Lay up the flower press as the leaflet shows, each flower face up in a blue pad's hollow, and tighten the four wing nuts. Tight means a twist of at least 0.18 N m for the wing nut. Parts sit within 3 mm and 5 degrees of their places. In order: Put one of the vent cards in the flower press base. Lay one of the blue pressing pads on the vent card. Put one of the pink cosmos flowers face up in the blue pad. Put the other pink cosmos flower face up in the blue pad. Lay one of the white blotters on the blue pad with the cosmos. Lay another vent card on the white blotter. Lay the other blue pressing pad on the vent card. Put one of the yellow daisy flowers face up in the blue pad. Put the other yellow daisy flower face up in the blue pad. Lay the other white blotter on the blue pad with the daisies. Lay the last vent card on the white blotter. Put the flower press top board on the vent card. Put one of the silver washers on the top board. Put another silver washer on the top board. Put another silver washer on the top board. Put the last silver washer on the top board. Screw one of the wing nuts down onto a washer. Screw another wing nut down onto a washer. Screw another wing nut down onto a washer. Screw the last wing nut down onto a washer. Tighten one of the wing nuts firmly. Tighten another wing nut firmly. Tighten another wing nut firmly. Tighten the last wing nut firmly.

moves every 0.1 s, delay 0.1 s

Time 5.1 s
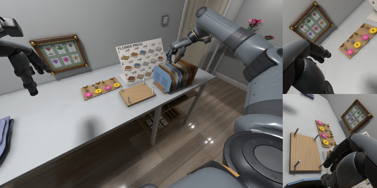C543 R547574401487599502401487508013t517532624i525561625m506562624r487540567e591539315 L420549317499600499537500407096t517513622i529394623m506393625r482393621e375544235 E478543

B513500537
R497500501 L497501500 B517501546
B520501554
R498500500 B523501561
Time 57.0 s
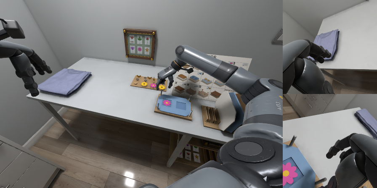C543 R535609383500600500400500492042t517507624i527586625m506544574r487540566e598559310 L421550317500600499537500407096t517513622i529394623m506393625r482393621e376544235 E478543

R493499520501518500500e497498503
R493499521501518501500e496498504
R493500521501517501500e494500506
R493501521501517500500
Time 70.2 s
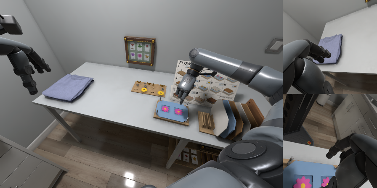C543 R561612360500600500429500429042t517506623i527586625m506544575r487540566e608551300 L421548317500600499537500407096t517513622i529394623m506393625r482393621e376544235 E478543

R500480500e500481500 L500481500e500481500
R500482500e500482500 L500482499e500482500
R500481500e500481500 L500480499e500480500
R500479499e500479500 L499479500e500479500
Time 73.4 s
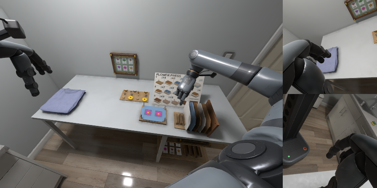C542 R560614361499600501429500429042t517506623i527586625m506544575r487540566e604552303 L420548318499600500537501407096t517513622i529394623m506393625r482393621e373545239 E478543

hold
L501499499
hold
hold
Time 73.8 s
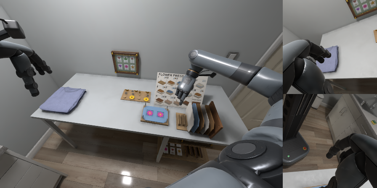C543 R561614359500600500429500429042t517506623i527586625m506544575r487540566e609552298 L421551317500600499537499407096t517513622i529394623m506393625r482393621e377544233 E478543

hold
hold
hold
hold
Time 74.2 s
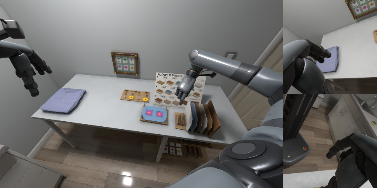C543 R561614360500600500429500429042t517506623i527586625m506544575r487540566e607552300 L421550317499600500537500407096t517513622i529394623m506393625r482393621e375544235 E478543

Rt500499500i500502500m500500501
Rt500494501i501508501m500502516
Rt500488500i501511500m500517536
Rt500485499i502516499m500548546
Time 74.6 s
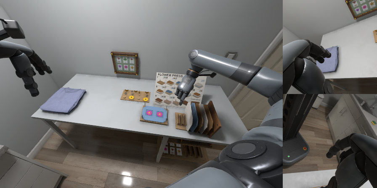C543 R561614360500600500429500429045t517505624i527589625m506543579r487540566e607552300 L420550317500600499537500407096t517513622i529394623m506393625r482393621e375544235 E478543

Rt500487498i501510499m500558533
Ri501506499m500541513
Ri500503499m500522500
Rm500509499
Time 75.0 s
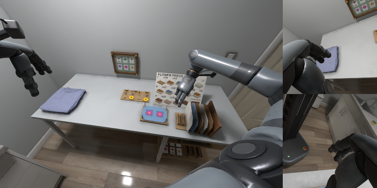C543 R561614360500600500429500429096t516489622i529604624m506598626r487540566e608552299 L421550317500600499537499407096t517513622i529394623m506393625r482393621e376544234 E478543

hold
Re501506499
Re501514498 Le500500500
Re500520499
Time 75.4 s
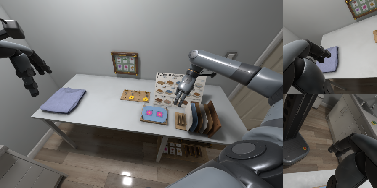C543 R561614360500600500429500429096t516488622i529604624m506607625r487540566e608553300 L421550317500600499537500407096t517513622i529394623m506393625r482393621e375544235 E478543

Re500522498
Re499525498
Re497527499
Re496524499
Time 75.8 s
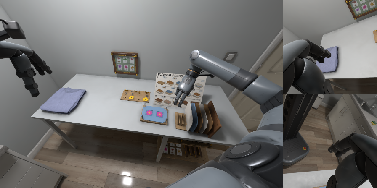C543 R561614360500600500429500429096t516487622i529604624m506607625r487540566e608562299 L421550317500600499537500407096t517513622i529394623m506393625r482393621e375544235 E478543

hold
hold
hold
R502502500500502500500t500501500i500499500m500499500
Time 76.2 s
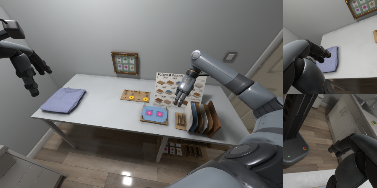C543 R561614360500600500429500429096t516487622i529604624m506607625r487540566e607569298 L421550317500600499537499407096t517513622i529394623m506393625r482393621e376544235 E478543

R504504501500504500500t500506502i499494501m500493500
R505505502500505500500t500511502i499490501m500488500
R506506502500506500500t500515501i499492499m500488500
R507507502500507500500t500513500m500488500
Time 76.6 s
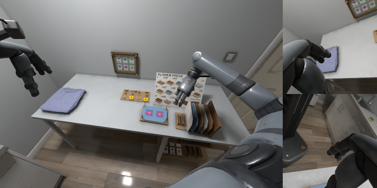C543 R563616360500600500425500434084t517495624i528594627m506598625r487540566e607569297 L421550317500600499537500407096t517513622i529394623m506393625r482393621e375544235 E478543

R508509503500508500500t500509500i500495499m500488500
R509510503500509500500t500510500i499490500m500488500
R509510503500510500500t500513500i499489500m500488500
R510510504500510500500i499490500m500488500
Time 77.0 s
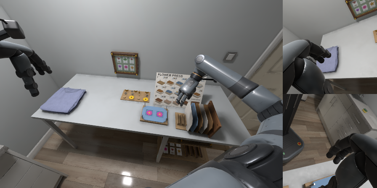C543 R566620362500600500417500444058t517509624i527585625m506583625r487540566e609569295 L421550317500600499537499407096t517513622i529394623m506393625r482393621e376544235 E478543

R511510504500510500500t500509500i499489500m500488500
R510510503501509500500t500509500i499488500m500488500
R510511503501509500500t500509500i499487500m500488500
R511511504500510500500t500510500i499493500m500494500
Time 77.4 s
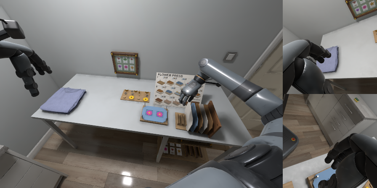C543 R571625363500600500410500457031t517522624i526571625m506568625r487540566e610570292 L421550317500600499537499407096t517513622i529394623m506393625r482393621e375544235 E478543

R511511504500510500500t500506500i499493500m500495500
R510511504500509500500t500504500
R510511504500509499500t500501499i500497499
R510511504500510499500t500506499i500496499m500497499r500500499
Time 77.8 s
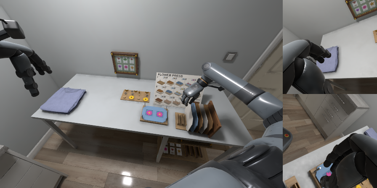C543 R576630365500600500404500471017t517529624i525562625m506562625r487540566e611571290 L421550317500600499537500407096t517513622i529394623m506393625r482393621e375544235 E478543

R511511503500510500500t500503500i500499500m500500499r500500501
R511511503500510500500
R511511504501509500500i500501500m500501500r500500501
R510511504501509500500i500501500
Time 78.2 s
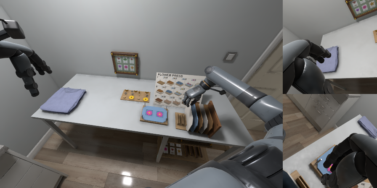C543 R580635367500600500401500486012t517532624i525561625m506561624r487540567e612572288 L421550317500600499537500407096t517513622i529394623m506393625r482393621e375544235 E478543

R510510503500510500500
R510510503500510500500
R509510503500509500500
R509510503500509500500
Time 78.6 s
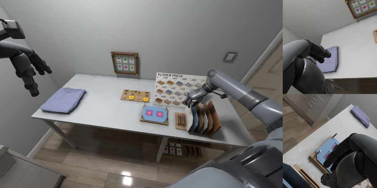C543 R585639369500600500400500501013t517532624i525562625m506561624r487540567e612574286 L421550317500600499537500407096t517513622i529394623m506393625r482393621e375544235 E478543

R509510503500509500500
R507508503500508500500
R506506502501506499500
R505504502501505499500
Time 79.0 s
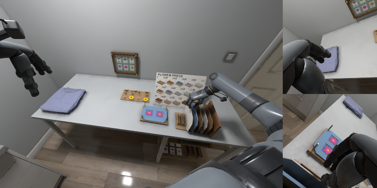C543 R588643370500600500401500513013t517532624i525562625m506561624r487540567e612575285 L421550317500600499537500407096t517513622i529394623m506393625r482393621e375544235 E478543

R504504502500505500500
hold
hold
hold
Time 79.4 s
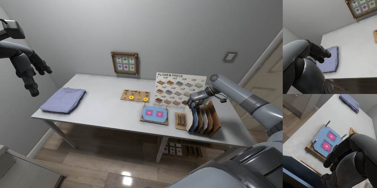C543 R590645371500600500402500519013t517532624i525562625m506561624r487540567e613576284 L421550317500600499537500407096t517513622i529394623m506393625r482393621e375544235 E478543

hold
hold
R499499499
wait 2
R500500500
hold
R500501500
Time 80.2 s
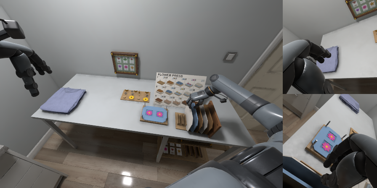C543 R590645370500600500402500518013t517532624i525562625m506561624r487540567e613576284 L421550317500600499537500407096t517513622i529394623m506393625r482393621e375544235 E478543

R501507499
R502513499
R502514499e498503501
R501514499
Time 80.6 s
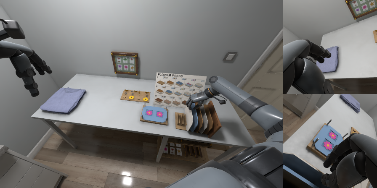C543 R590648370500600500402500518013t517532624i525562625m506561624r487540567e612577284 L421550317500600499537500407096t517513622i529394623m506393625r482393621e376544235 E478543

R500512500
R499511499
R500506500
hold
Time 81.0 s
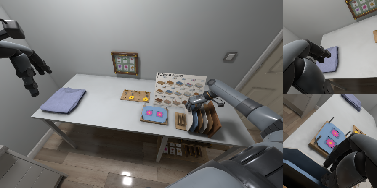C543 R590653370500600500402500518013t517532624i525562625m506561624r487540567e611579285 L421550317500600499537500407096t517513622i529394623m506393625r482393621e375544235 E478543

hold
Rt500504500i500497500m500498501
Rt500506500i499495500m500496501
Rt500506500i499494500m500495500
Rt500506500i499494500m500494500
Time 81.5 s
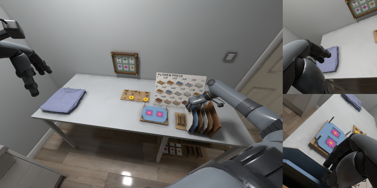C543 R590654370500600500402500518008t517535624i525559625m506560625r487540567e611580285 L421550317500600499537500407096t517513622i529394623m506393625r482393621e375544235 E478543

Rt500505500i499494500m500494500
Rt500502499i500498499m500499499
Rt501512495i500494497m500496497r500500498
Rt503523490i499490495m500492494r500500497
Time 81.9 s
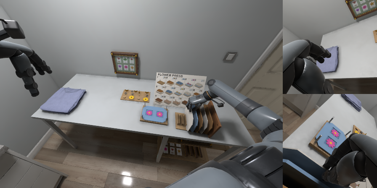C543 R590653370500600500402500518000t516538625i524554626m506555625r487540567e611580285 L421550317500600499537500407096t517513622i529394623m506393625r482393621e376544235 E478543

Rt504529486i499486493m500488493
R500498500t504527488r500500497
R500491500i499486494r500500497
R500481500r500500497
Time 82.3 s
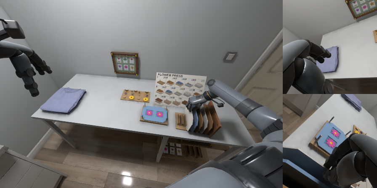C543 R590653370500600500402500518000t516541623i524554624m506554624r487540564e611580285 L421550317500600499537499407096t517513622i529394623m506393625r482393621e375544235 E478543

R500472499m500488494r500500497
R500464499
R500456500i499485494r500500497
R500450500e508473497
